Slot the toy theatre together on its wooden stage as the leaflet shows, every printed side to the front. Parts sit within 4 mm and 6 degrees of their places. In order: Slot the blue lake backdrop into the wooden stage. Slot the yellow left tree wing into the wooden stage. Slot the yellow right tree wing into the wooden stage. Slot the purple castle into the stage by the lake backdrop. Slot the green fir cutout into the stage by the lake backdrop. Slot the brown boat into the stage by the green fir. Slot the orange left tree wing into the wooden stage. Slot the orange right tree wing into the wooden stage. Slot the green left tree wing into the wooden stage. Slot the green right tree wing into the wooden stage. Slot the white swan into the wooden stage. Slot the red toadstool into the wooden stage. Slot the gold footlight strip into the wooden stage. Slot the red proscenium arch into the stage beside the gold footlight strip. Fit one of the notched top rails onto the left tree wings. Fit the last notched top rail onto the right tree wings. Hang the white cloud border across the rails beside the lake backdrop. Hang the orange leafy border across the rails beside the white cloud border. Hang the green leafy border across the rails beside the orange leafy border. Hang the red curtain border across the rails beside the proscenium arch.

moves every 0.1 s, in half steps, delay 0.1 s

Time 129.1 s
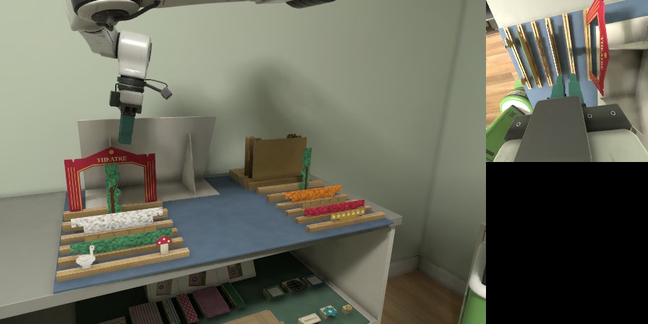C515 R418549464485599493458500591012e441470391

R477518472
R491512491
R497508497
hold
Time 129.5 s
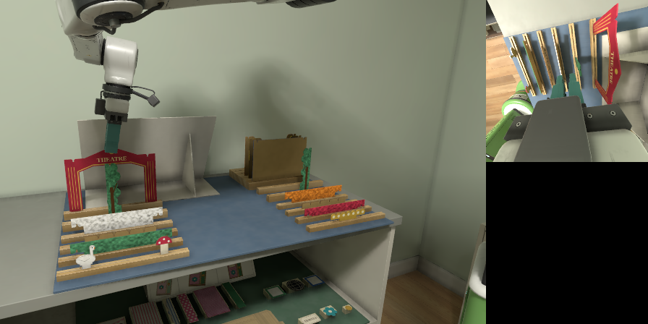C515 R413552459484599493458500591012e443472386

hold
hold
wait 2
R496508514
R491518525500502500500
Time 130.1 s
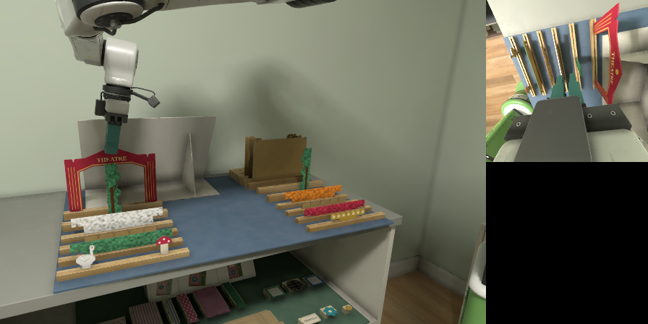C515 R413553459484599493458500591012e444472386

R485530533
R485536535500502500500
R491542525
R496542509e498520519
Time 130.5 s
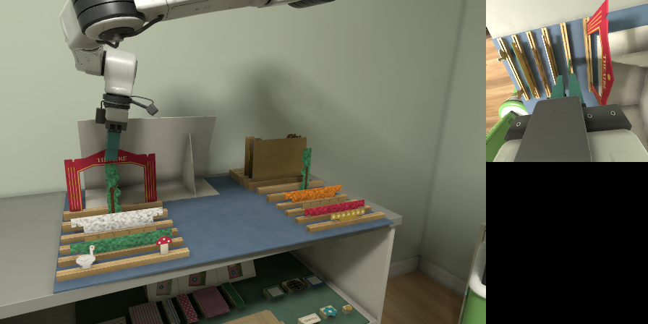C515 R410561466485599493459500591012e441478394

R499538502e501514507
R500532500
R500520500
R500506500
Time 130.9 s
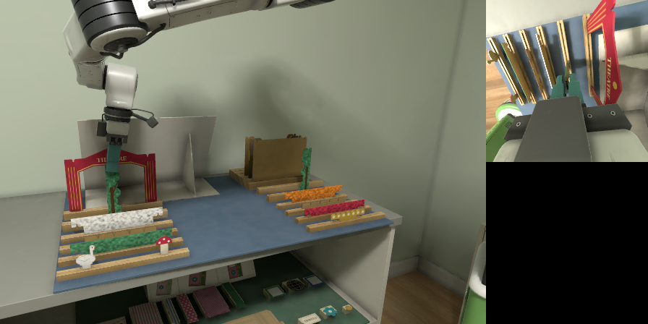C515 R410567466485599493459500591012e442480396

hold
hold
hold
R500500500500500500488
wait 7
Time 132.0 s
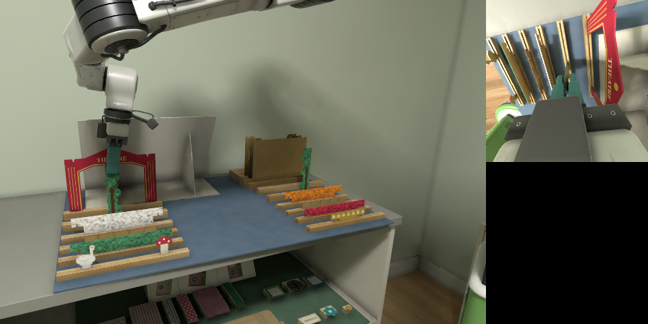C515 R410568466484599493460500591012e442481396

hold
hold
hold
hold
R501476498
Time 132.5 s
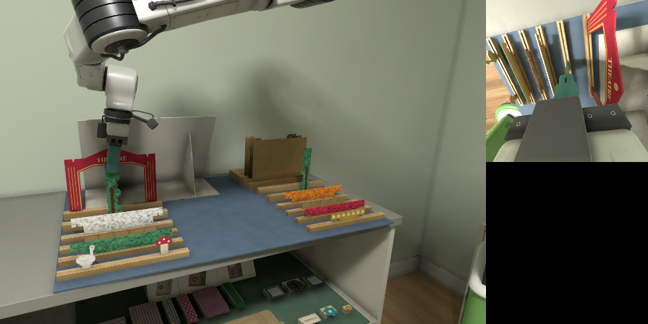C515 R410568466484599493460500591002e442481396

R500450500
R502426501
R505414502500502500500e491448490
R527414514500514500500e491442491
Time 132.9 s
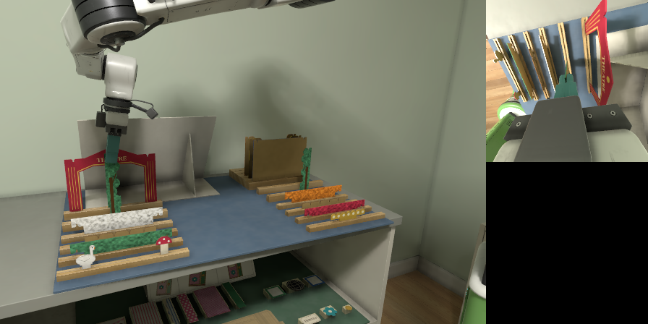C515 R410559466484599494460499591002e441477394

R551422529498528499500e493462501
R576436545498542499500e496494509
R593444557501552498500
R602452565501560498500
